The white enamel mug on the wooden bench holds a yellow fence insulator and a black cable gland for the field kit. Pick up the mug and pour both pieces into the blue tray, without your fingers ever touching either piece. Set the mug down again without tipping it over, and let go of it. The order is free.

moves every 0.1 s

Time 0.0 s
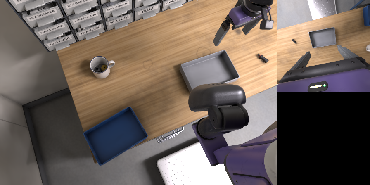C573 R584674354500600499407500462110e662620325

R500499499
R496500496495501501500e497496502
R491502492488502502500e491492506
R483505487479503503500e484499514
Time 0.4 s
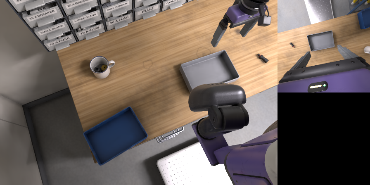C573 R581675352497599486407493465110e661619326

R476506482471505505500
R471507480467508506500
R469507481466510506500
R466508483467512506500
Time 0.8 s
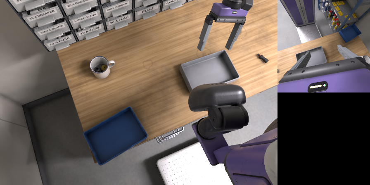C573 R568678344483579441405471487110e651630336

R463508485468514506500
R460509489469517506500e486543507
R458510493471519506500e488544503
R455512497472521505500e490548498
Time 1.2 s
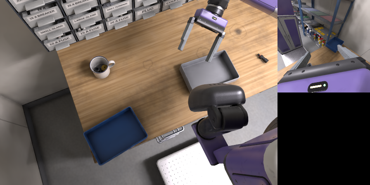C573 R550683341458543420411465528110e644649340

R451516500473523504500e492550493
R448520504476525503500e495548489
R446523507478527501500e497546485
R446525509481528500500e500542482
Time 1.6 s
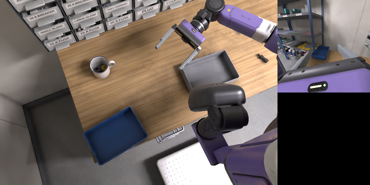C573 R526693343428512432431481570110e640670336

R447528510485528498500
R448531511489528496500
R449534511492528493500
R452537511495527491500
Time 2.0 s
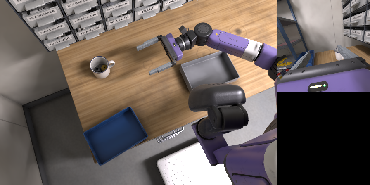C573 R503708348407509465465500594110e638685329

R455539510497526489500
R458541508499526487500
R462542506502525486500
R469537505504521488500
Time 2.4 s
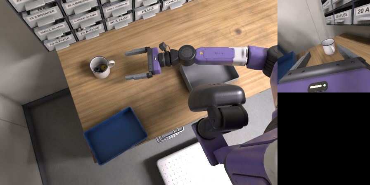C573 R485728352404527500501505600110e631683334

R478527504505516491500
R487515502505510494500
R495504501503504497500
hold
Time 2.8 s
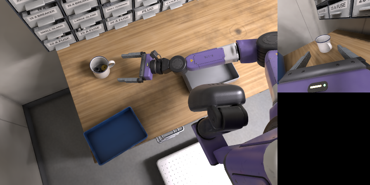C573 R480734353407534513514500599110e621675342

hold
R500498499
hold
hold
R501497499
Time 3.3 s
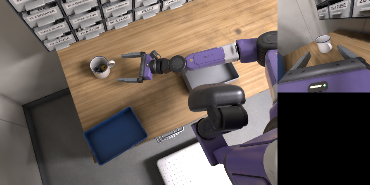C573 R480734353407534513514500599110e621674342

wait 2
R500499499
hold
R498499499
R491502501
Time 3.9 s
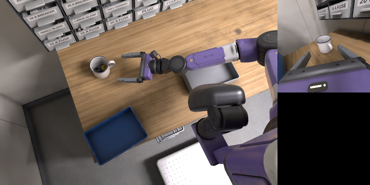C573 R480734353407534513514500599110e621674342

R481506503
R472509504
R466511504
R464513504
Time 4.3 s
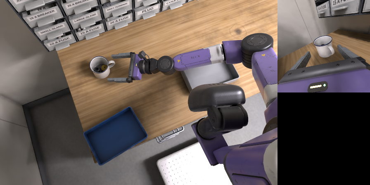C573 R466739355407534513514500599110e609678343

R465512505
R469510504
R475508503
R482505502500501500500
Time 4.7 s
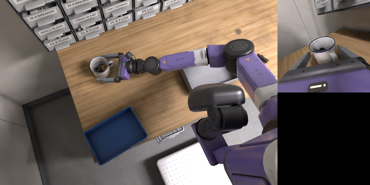C573 R453744357407534513514500599110e595684341

R488503501
hold
R499499500
R501499500500500500460
R501499499500500500460
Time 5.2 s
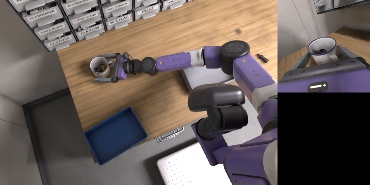C573 R451745357407534513514500599110e591686340

R501499499500500500460
R500498499500500500460
R500498500500500500460
R500498500500500500490
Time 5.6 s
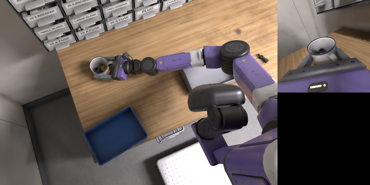C573 R451745357407534513514500599079e591685340

R501497500500500500490
R501490499500500500490
R500481500
R500470500e501474513
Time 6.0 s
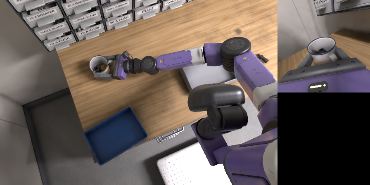C573 R451741358407534513514500599079e591681342

R500464499e501467515
R501467499
R500476499
R500487499
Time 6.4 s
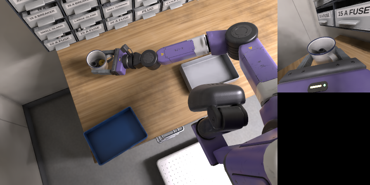C573 R451728357407535513514500599079e592668348

hold
hold
R501498500
hold
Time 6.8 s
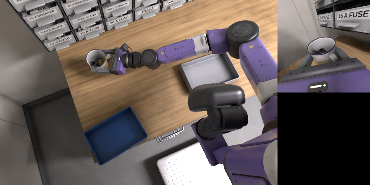C573 R451727357407535513514500599079e592668348

hold
R501497486505498500500
R501496470511494499500
R501495456518489499500
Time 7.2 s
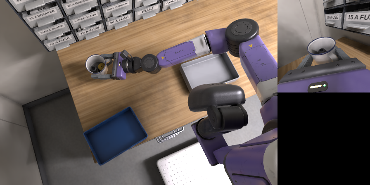C573 R451726349407534511508488599079e591666348

R501495448525484499500
R502496446527481500500
R502496451527479501500
R502495455527478502500
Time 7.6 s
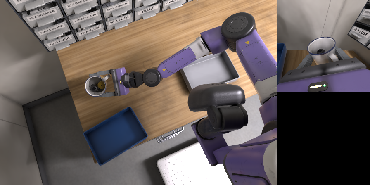C573 R451725326405532497480449584079e586660350

R503496458527477504500
R503496460526477505500
R503496462525477506500
R504496464525478508500
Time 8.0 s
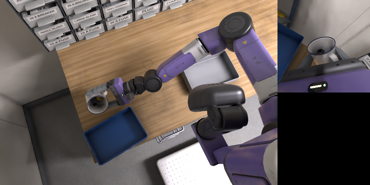C573 R452724309408530476462419545079e584659350

R504497466525479510500
R504497467525480511500e505521495
R505497469524482511500e497506498
R506498470523484511500e494503498
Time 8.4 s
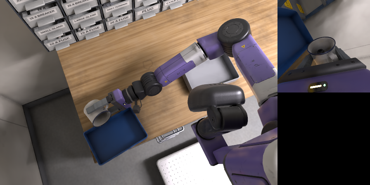C573 R454724294412528461469405500079e585665348

R506499472522486511500e499509497
R506499477521489511500e510524493
R507498482520492511500
R507498488519494511500
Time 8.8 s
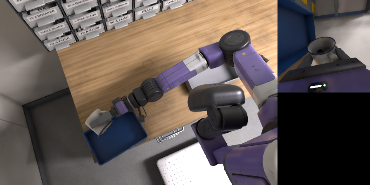C573 R456724285414528456487407466079e589676344

R506498492517494510500
R505498493516494509500
R505498493515495508500
R506497495515495508500
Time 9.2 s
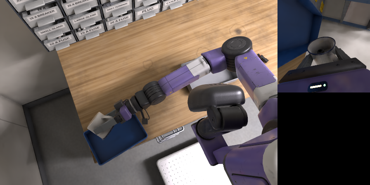C573 R458724282414528456503418443079e593682342

R506497495515495508500
R506498495515495508500
R506498495514496508500
R506499496514496507500
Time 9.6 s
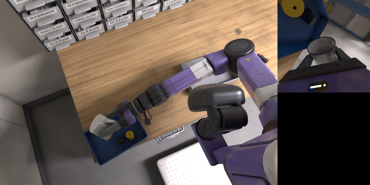C573 R461724280414527456517435426079e596684341

R506499496514495507500
R505498497512496506500
R504498498508497504500
R502498499504499502500
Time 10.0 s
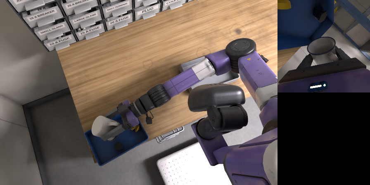C573 R463724279415528456525449418079e597684341

R501498499501500501500
hold
hold
R499498504493502496500
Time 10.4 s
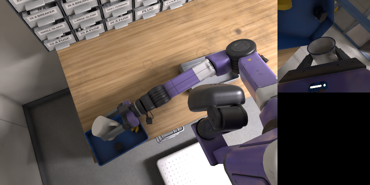C573 R463723279414528456524447419079e598684341

R498498509484505492500
R498497514476508487500
R498497518470510483500
R497497519467511482500
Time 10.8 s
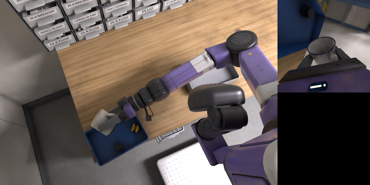C573 R461723286415529456500417445079e595677344

R496498519467511481500
R496498520468511481500
R497499521468512481500
R497501521467512481500
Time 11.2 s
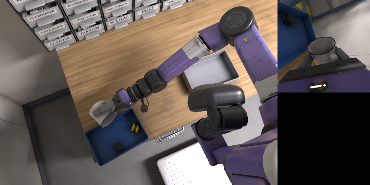C573 R460723296415531457468405495079e583654351

R497502521467512481500
R496503522468512481500
R496504523468513481500e484483497
R497504524467513481500
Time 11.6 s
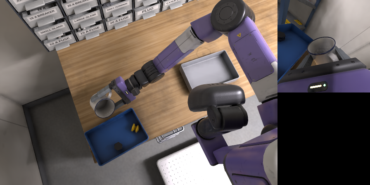C573 R458725306416532457448429547079e572641350

R497504526467514481500
R496505528467514481500
R495509529468513481500
R495519530471512483500
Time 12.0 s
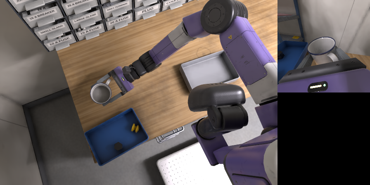C573 R456729319417534456448477582079e563635347

R496529527475511486500
R498532517484507491500e531560506
R500527507e531553505
R501518506499503500500e511528499
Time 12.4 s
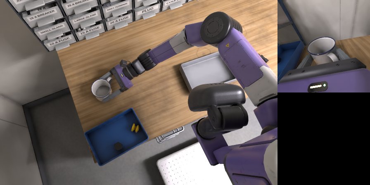C573 R455742325417534456453499588079e568654347

R500511500e501512498
Re499505499
hold
hold
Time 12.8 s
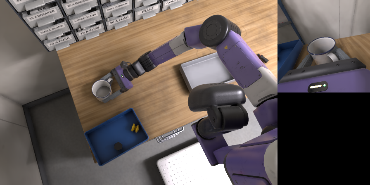C573 R455744326416534457454500589079e568656347

hold
R501498500
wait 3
R500499499500500500530
hold
hold
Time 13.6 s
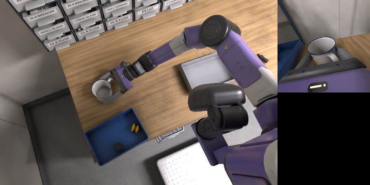C573 R455744325416534457454500589100e568656347

hold
R504497502
R514493506e517498506
R524487512e526491509
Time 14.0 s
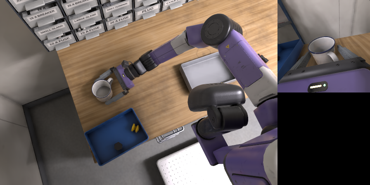C573 R458743327416534457454500589109e571656348

R532482516e528481510
R535477518e529475510
R536474518e529473509
R532472516e526470506
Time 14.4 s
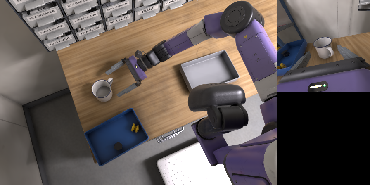C573 R473734335416534458455500589109e584646352

R524475512e518475504
R515482507e511481503
R507491502e505492502
R501496500500499500500e500499500
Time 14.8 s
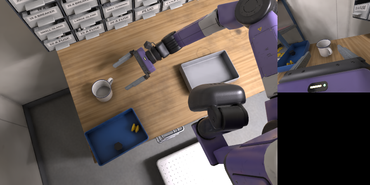C573 R480726338416534457455500589109e590637353

R500501499
hold
hold
hold
R500499500
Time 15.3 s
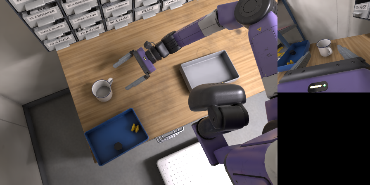C573 R480727338417534457454500589109e590638353

hold
hold
hold
hold
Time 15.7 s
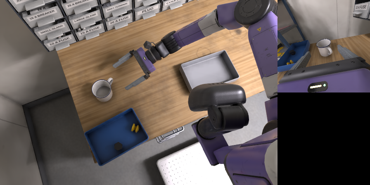C573 R480727338417534457454500589109e590638353

hold
hold
hold
hold
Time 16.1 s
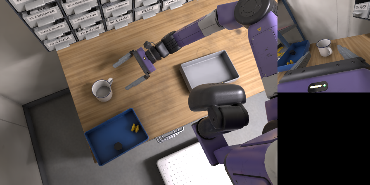C573 R480727338417534457454500589109e590638353

done
